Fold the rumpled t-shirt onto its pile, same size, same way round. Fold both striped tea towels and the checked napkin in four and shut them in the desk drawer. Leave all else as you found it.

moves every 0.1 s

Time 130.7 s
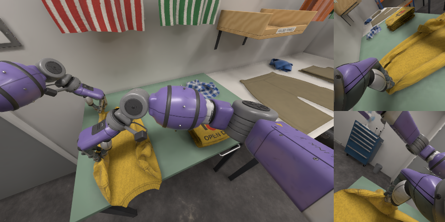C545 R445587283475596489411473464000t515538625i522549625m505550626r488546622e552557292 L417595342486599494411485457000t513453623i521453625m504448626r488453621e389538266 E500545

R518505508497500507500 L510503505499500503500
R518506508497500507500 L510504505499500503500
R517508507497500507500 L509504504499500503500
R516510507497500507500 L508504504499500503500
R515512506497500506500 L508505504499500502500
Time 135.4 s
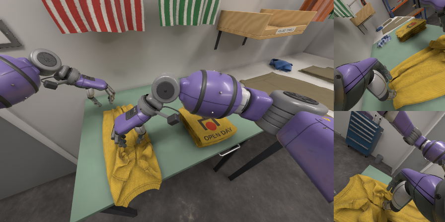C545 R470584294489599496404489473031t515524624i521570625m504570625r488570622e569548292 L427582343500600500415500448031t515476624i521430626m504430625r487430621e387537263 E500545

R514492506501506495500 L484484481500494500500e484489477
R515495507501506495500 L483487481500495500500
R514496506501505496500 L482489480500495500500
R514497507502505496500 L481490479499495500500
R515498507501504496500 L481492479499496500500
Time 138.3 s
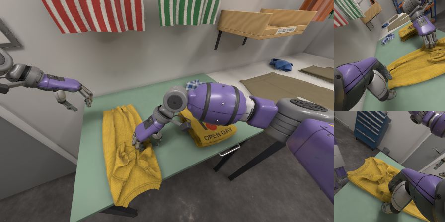C545 R482600299500600500405500468041t515519624i521575625m504575625r488576622e575552289 L413575328499600500422500438031t515476624i521430626m504430625r487430621e377532244 E500545

Rt500506500i500496500m500495500r500495500
Rt500505500i500496500m500495500r500495500
Rt500504500i500496500m500495500r500495500
Rt500504500i500496500m500495500r500495500
Rt500504500i500496500m500495500r500495500
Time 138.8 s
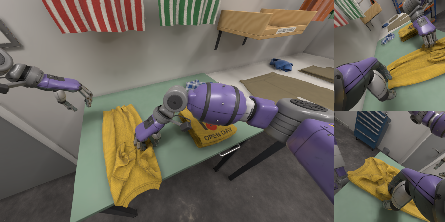C545 R482600299500600500405500468025t515527624i521568625m504567625r488567622e575552289 L413575328499600500422500438031t515476624i521430626m504430625r487430621e377532244 E500545

Rt500504500i500496500m500495500r500495500
Rt500504500i500496500m500495500r500495500
Rt500504500i500496500m500495500r500495500
Rt499505500i500496500m500495500r500495500
Rt499505500i500496500m500495500r500495500
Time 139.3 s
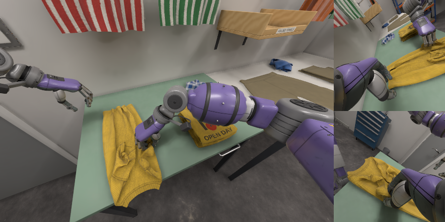C545 R482600299500600500405500468014t516532625i521563625m504560625r488561622e575552289 L413575328499600500422500438031t515476624i521430626m504430625r487430621e377532244 E500545

Rt500505500i500495500m500495500r500495500
Rt500505500i500495500m500495500r500495500
Rt500505500i500495500m500494500r500494500
Rt500505500i500495500m500494500r500494500
Rt500507500i500494500m500494500r500494500
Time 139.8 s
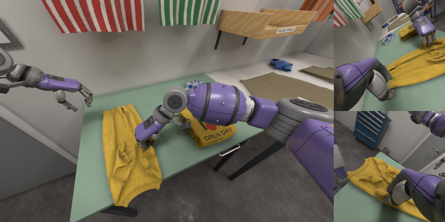C545 R482600299500600500405500468001t515538625i521556626m504552626r488552622e575552289 L413575328499600500422500438031t515476624i521430626m504430625r487430621e377532244 E500545

Rt500508499i500494500m500494499r500495500
Rt500507499i500493499
Rm500496498
Rt502520493i499489496m501492496
Rt504533486i498482492m501488494
Rt505542479i498477489m501486492
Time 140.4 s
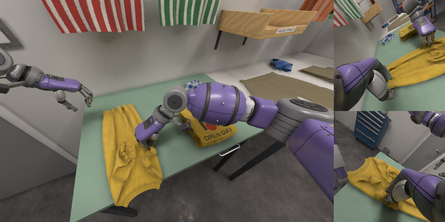C545 R482600299500600500405500468000t515540626i523552626m504550627r488547622e575552289 L413575328499600500422500438031t515476624i521430626m504430625r487430621e377532244 E500545

hold
Ri496478489
hold
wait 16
R499497500
R498493499
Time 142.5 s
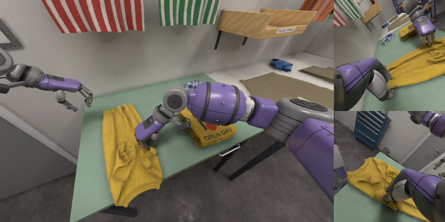C545 R482599299500600500405500468000t516541626i522553626m505551627r488547622e575551289 L413575328499600500422500438031t515476624i521430626m504430625r487430621e377532244 E500545

R495488499
R493485498
R490484497
R488486496
R486489496
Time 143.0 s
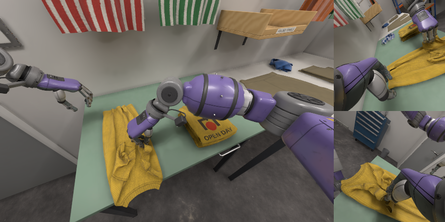C545 R477592297500600500405500468000t516541626i522553626m505551627r488547622e571548291 L413575328499600500422500438031t515476624i521430626m504430625r487430621e377532244 E500545

R485491496
R484493496
R484495496
R487497497
R490499497
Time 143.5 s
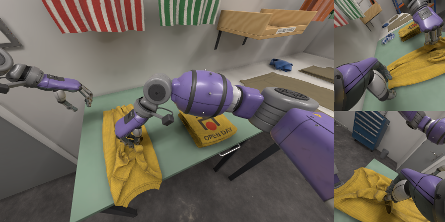C545 R470589295500600500405500468000t516541626i522553626m505551627r488547622e564547293 L414575328499600500422499438031t515476624i521430626m504430625r487430621e377532244 E500545

R494500498
hold
hold
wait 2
R497500499501500499500
R494500497501500497500
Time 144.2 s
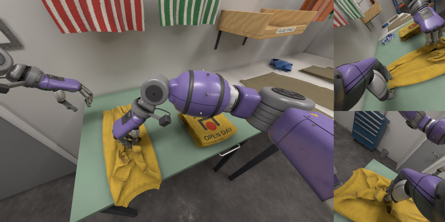C545 R468589295501600501405501468000t516541626i522553626m505551627r488547622e562547294 L413575328499600500422500438031t515476624i521430626m504430625r487430621e377532244 E500545

R491502495502500494500e484489505
R489503494503500492500
R488505494504500492500
R489506494504500492500
R490507495504500493500
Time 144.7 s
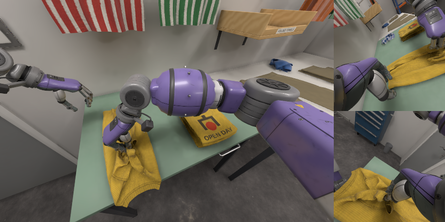C545 R463591292513599506406515469000t516541626i522553626m505551627r488547622e552542296 L413575328499600500422499438031t515476624i521430626m504430625r487430621e377532244 E500545

R491508495504500493500
R491510495503500492500
R491512495503500492500
R492514495503500493500
R495514496503500495500
